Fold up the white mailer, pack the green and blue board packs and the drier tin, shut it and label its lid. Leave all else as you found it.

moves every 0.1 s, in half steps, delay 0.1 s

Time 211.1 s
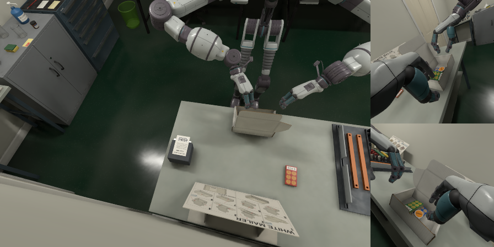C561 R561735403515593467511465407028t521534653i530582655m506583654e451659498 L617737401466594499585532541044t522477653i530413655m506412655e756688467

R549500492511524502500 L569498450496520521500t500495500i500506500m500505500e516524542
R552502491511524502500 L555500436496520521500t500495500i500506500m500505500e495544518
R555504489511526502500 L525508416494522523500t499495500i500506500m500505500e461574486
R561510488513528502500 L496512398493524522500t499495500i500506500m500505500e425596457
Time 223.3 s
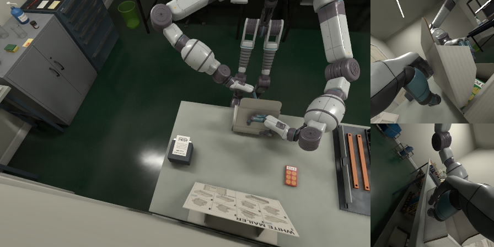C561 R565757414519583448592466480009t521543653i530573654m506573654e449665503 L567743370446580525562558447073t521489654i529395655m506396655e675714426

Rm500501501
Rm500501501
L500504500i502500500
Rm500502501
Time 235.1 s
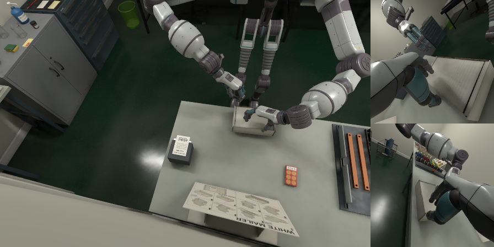C561 R538733414515597483573477435033t521531653i530585654m506585654e441646521 L568741375475597494574515435078t521491653i531392655m505393654e688704423

R418494472486536496500 L524460492506478499500t500494500i499505500m500505500
R414500474486534496500 L531476497508478498500t500491500i500508500m500509500
R413500476486534496500 L537480498508476498500t500489500i500510500m500510500
R415498477486534496500 L542482499507476497500t500489500i500511500m500511500
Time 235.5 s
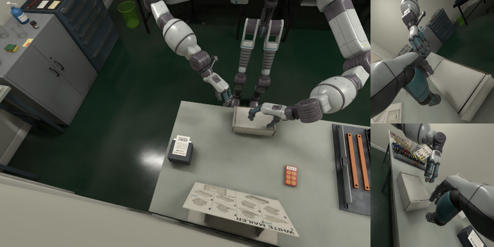C561 R519732407512594469551467420037t521529653i530587654m506587654e438654534 L575734375477597495585517451062t521483653i530400655m506401654e697701425

R417496476486534496500 L546490499507478497500t500490500i500511500m500511500
R416498475486534496500 L549496502508478498500t500491500i500511500m500511500e554492519
R417498473486534496500 L549500502508478498500t500491500i500511500m500511500e555492522
R417498473484534494500 L548500501508478498500t500491500i500511500m500511500e552492523
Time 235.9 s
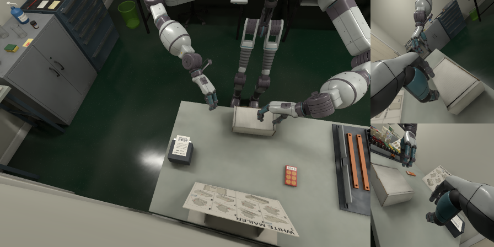C561 R503731402508591459531459414037t521529653i530587654m506587654e437663544 L584732375479598496592518465039t522473653i530412655m506413654e708700429

R418498474483536496500 L547502502508478498500t500490500i500511500m500511500
R417500473485536497500 L547500502507478497500t500490500i500506500m500505500
R418500472486534496500 L547500502507478497500t500491500i500506500m500505500
R421498471486534496500 L548498501507478497500t500496500i500505500m500504500
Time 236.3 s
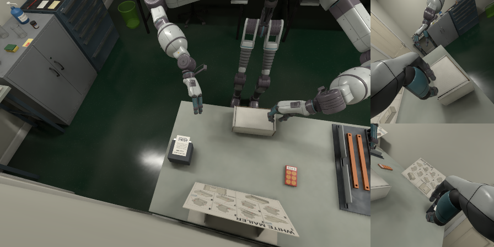C561 R485730395500586449508449414037t521529653i530587654m506587654e438670548 L594732376482598498597518481017t522461653i530423655m506424654e718698435

R421500471486536496500e503522495 L548500501507478500500t500501500i500502500m500501500
R427498473486532496500 L545500501506478499500t500495498i500505498m500502499
R453500481491520499500 L528500502506486499500t500499500i500501500m500501500
L509500501503496499500t500498500i500502500
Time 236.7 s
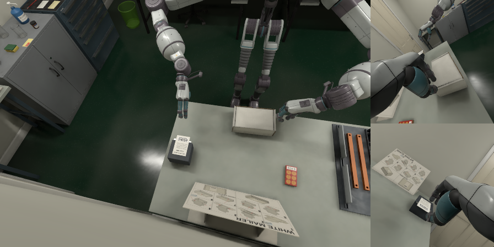C561 R467729389491581442486442420037t521529653i530587654m506587654e438673547 L604731376483598500598517498007t522456652i530429654m506427654e727696440

Lt500495499i500504499m500502500
R503502499500502500500 Lt500499500i500499500m501500500
Lm500499500
R502500501 Lm500499500
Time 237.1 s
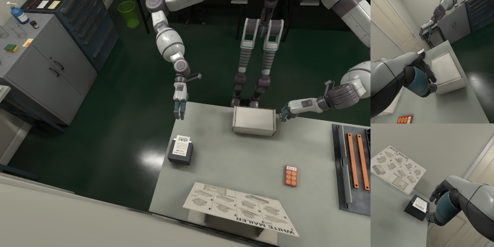C561 R467730389490581442485441420037t521529653i530587654m506587654e438674547 L604732376483598500598517498005t522454652i530430654m506428654e727697440

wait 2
Lt500501500
hold
L500498500
hold
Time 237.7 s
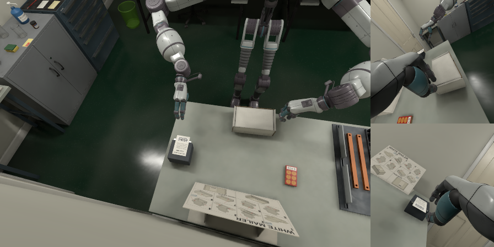C561 R467730389489581442485441420037t521529653i530587654m506587654e438674547 L604731376483598501598517498008t522456653i530428655m506428654e727697440

hold
hold
R502530475t500497500i500502500m500503500
R503558452500498500500
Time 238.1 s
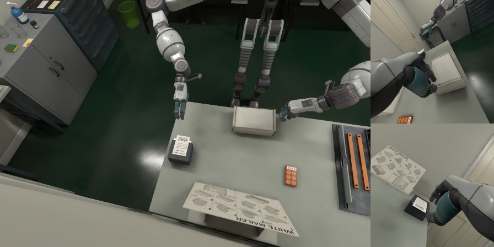C561 R467730389489581442485441421037t521529653i530587654m506587654e439675545 L604731376483598500598517498008t522456653i530428655m506428654e726696439

R505574438
R501568438499498502500
R499556432e520542434
R494542429e522532431
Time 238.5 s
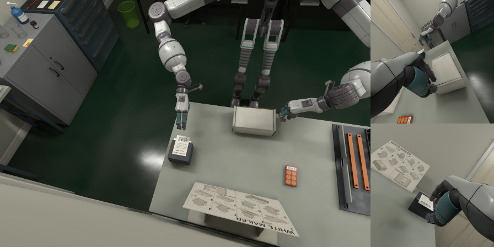C561 R468744376490581442486441420042t521527653i530589654m506589654e443686532 L604731376483599501598517498008t522456653i530428655m506428654e727697439

R493520435
R493508450500500500500
R496504473
R498500492
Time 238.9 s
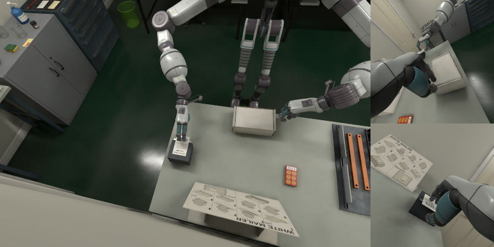C561 R467749363491581442486441420042t521526653i530589654m506590654e446689523 L604731376483598501598517498008t522456653i530428655m506428654e727696440

hold
Rt501502500i499499500m500499500
Rt501505500i499496500m500495500
Ri500496500
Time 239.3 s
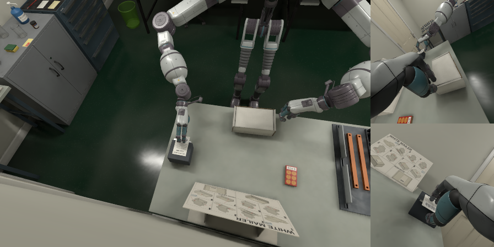C561 R467749363490581442486441420041t521527653i530588654m506589654e446689523 L604731376483598500598517498008t522456653i530428655m506428654e727696440

Ri500496500m500495500
Rt500503500i500496500m500495500
Ri500496500m500495500
Rt500503500i500496500m500495500
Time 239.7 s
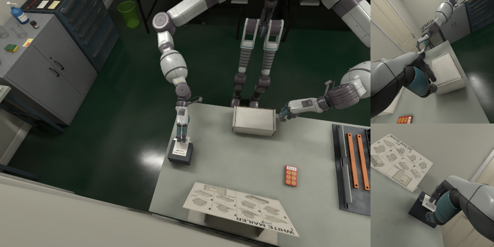C561 R467749363490581442486441420030t522532653i530583654m506582654e446689523 L604731376483598500598517498008t522456653i530428655m506428654e727696440

Rt500503500i500496500m500495500
Rt500503500i500496500m500495500
Rt499503500i500496500m500495500
Rt499503500i500496500m500495500
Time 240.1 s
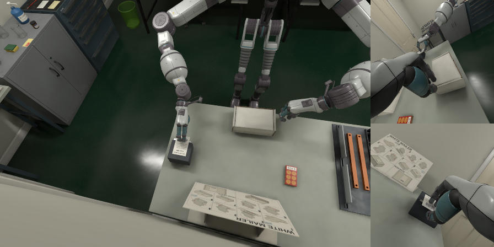C561 R467749363490581442486441420021t522535653i530578654m506576654e446689523 L604731376483598500598517498008t522456653i530428655m506428654e727696440

Rt500504500i500496500m500495500
Rt500504500i500495500m500499500
Rt500499500i500495500m500500499
Rt500498500i500495500
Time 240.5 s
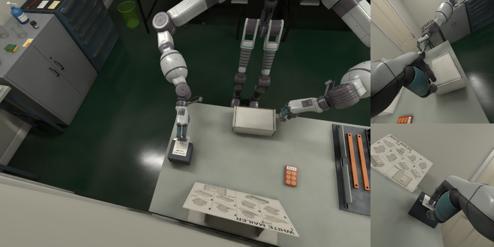C561 R467748363490581442486441420014t521539653i530573655m506574655e446689523 L604731376483598500598517498008t522456653i530428655m506428654e727696440

Ri500495500
Rt500501500i500499500
Rt500506499i500497499m500499500
Rt501507499
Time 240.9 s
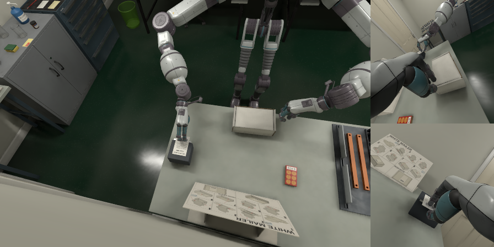C561 R467749363490581442486441420014t521537653i530570655m506573654e446689523 L604731376483598500598517498008t522456653i530428655m506428654e727696440

Rt501507499m500498500
Ri500496499
Rm500498499
Rt500505499m500497499
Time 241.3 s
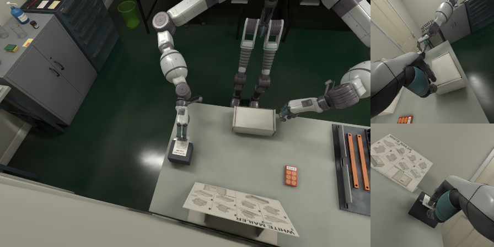C561 R467748364490581442486441420011t522540653i530569655m506573654e446689523 L604731376483598500598517498008t522456653i530428655m506428654e727696440

Rt500504499i500497499m500498499
Rt500501500i500499500m500500501
Rt500499500i500501500m500501500
Rm500502500
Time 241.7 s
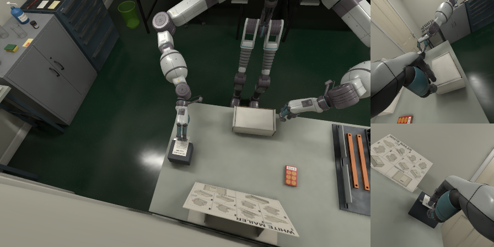C561 R467748363490581442486441420010t521539653i530569655m506572654e446689523 L604731376483598500598517498008t522456653i530428655m506428654e727696440

Rt500499500i500502500m500502500
Rt500499500i500502500m500502500
Rt500497500i500504500m500504500
Rt500492500i500510500m500508500
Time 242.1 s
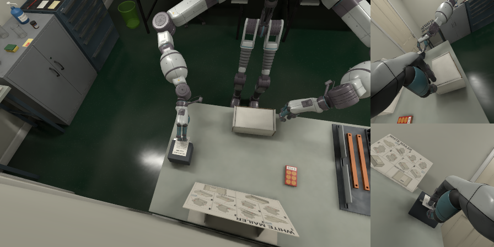C561 R467749363490581442486441420014t521538653i530571655m506574654e446689523 L604731376483598500598517498008t522456653i530428655m506428654e727696440

Rt500489500i500515500m500508501
Rt500489500i500510500
R501500503t500489500m500503500
Rt500497500
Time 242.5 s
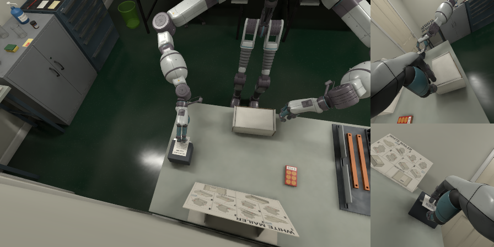C561 R467749363490581442486441420034t521529653i530584655m506582655e446689523 L604731376483598501598517498008t522456653i530428655m506428654e727696440

Rt500503500i500499500
R498502492t500506500
R497504483t500505500
hold
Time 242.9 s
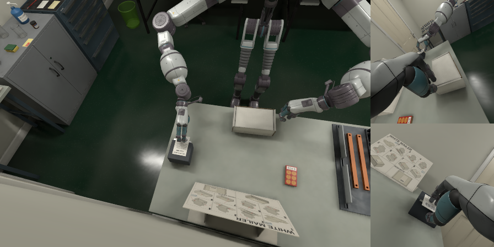C561 R467749362490581442486441420032t521530653i530583655m506584654e447689522 L604731376483598500598517498008t522456653i530428655m506428654e727696440

hold
hold
Rt500502500i500497500m500497500
Rt500503500i500495500m500495500
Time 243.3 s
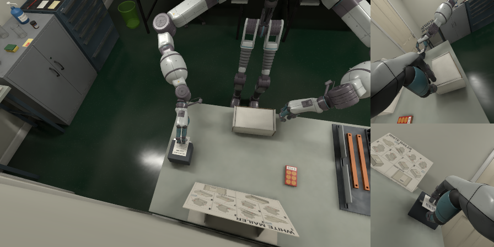C561 R467749361490581442486441420030t521532653i530583655m506583654e447690521 L604731376483598500598517498008t522456653i530428655m506428654e727696440

Rt500503500i500495500
Rt500503500i500495500m500495500
Rt500503500i500495500m500495500
R500500500t500503500i500495500m500495500
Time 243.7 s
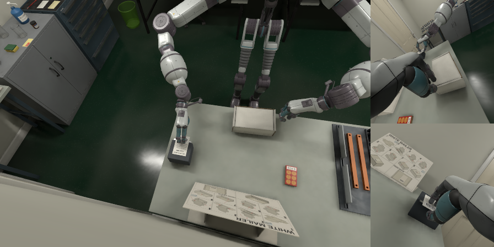C561 R467749361490581442486441420020t522536653i530576655m506577654e447690521 L604731376483598501598517498008t522456653i530428655m506428654e727696440

Rt500503500i500495500m500499500
Rt500503501i500495500m500501500
Rt500503501i500497500
Rt500505500i500500499
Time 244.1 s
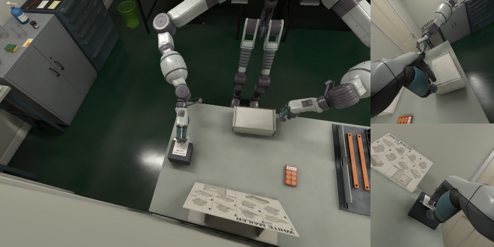C561 R467749361490581442486441420016t522538654i530572655m506576655e447690521 L604731376483598500598517498008t522456653i530428655m506428654e727696440

Rt500504499i500500499
Rt500506498i500494498m500498499
Rt500507498i500492498m500497499
Ri500491498
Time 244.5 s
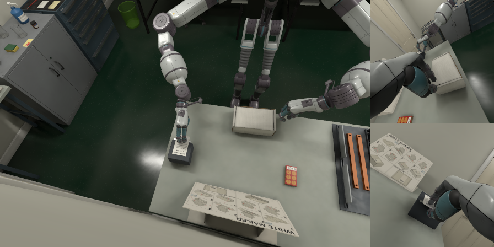C561 R467749361490581442486441420012t522541653i530572655m506576654e447689521 L604731376483598500598517498008t522456653i530428655m506428654e727696440

Rt500504499i500494498
hold
Rt500502500
Ri499494499
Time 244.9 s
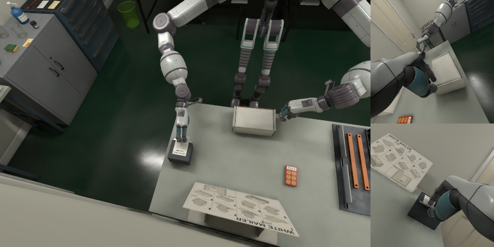C561 R467749361490581442486441420008t522544652i530571654m506574654e447690521 L604731376483598500598517498008t522456653i530428655m506428654e727696440

hold
R500500500500500500500
R501496503497500501500
R499492504494500501500t501502499
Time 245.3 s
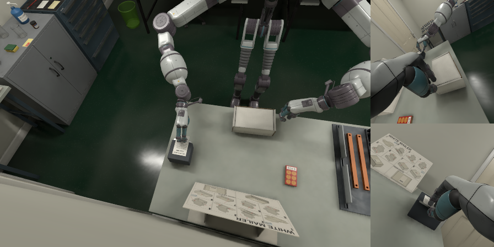C561 R467748361490580441486441421007t521544653i530570655m506574654e447690522 L604731376483598500598517498008t522456653i530428655m506428654e727696440

R501486506494500501500t501504499i500493498m500498500
R502482508494500501500t501504499i500493498
R502482508493500503500t501505499m500498500
R501488506494500501500t500505499i500497499m500498500
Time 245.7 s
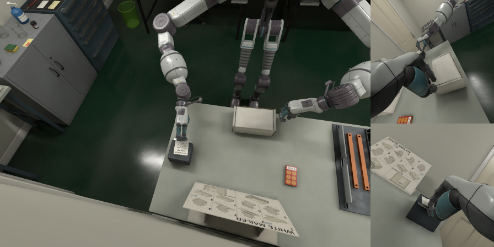C561 R467745362489578438487437423001t522547652i530564653m506572654e446691525 L604731376483598500598517498008t522456653i530428655m506428654e727696440

Rt500501500i500499500m500499500
hold
Rm500499500
Ri500498499
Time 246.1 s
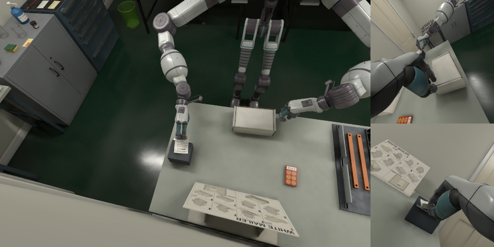C561 R467744363489577437487436424000t522548652i530564654m506572654e446692525 L604731376483598501598517498008t522456653i530428655m506428654e727696440

R502478511
R507440529e479456527
R517410543t500502500e473438537
R534404547t500503499e477440535
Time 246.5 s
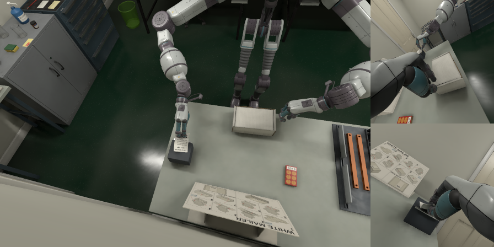C561 R468733368489576436487435425000t522547652i530564654m506571654e443684530 L604731376483598501598517498008t522456653i530428655m506428654e727697439

R558422543t500504499i500497499m500499499
R581446537500500500500t500505498i500496499m500498499
R598474529497500501500t500506498
R607490523494500501500t500507498i499495498m500498499e507516483
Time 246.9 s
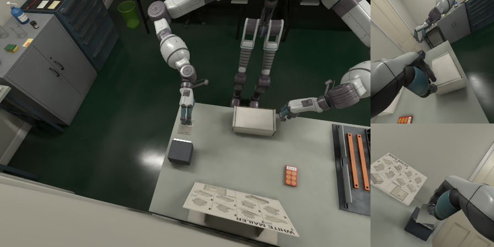C561 R481721376489576436487435425000t522548652i530564654m506571654e441680533 L604731376483598500598517498008t522456653i530428655m506428654e727697440

R610498518494500501500t500508498i499495498
R610500518494500501500i500494498m500498499 L500500500
R610504518494500501500i500494498e518538462
R610504518492500502500m500497500e523540455
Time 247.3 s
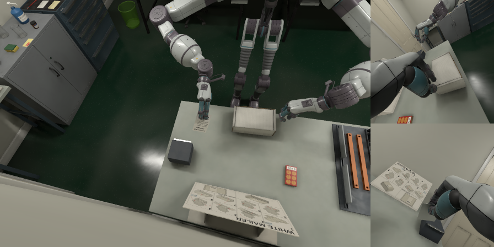C561 R504721380488573433487432428000t521548652i530564654m506570653e444686527 L604731376483598501598517498008t522456653i530428655m506428654e727697439

R611504517492500502500e528544451
R610502518494500501500m500497499e533548447
R610502518494502501500t501509498i500493498e535548444
R610504518493502503500e542552441
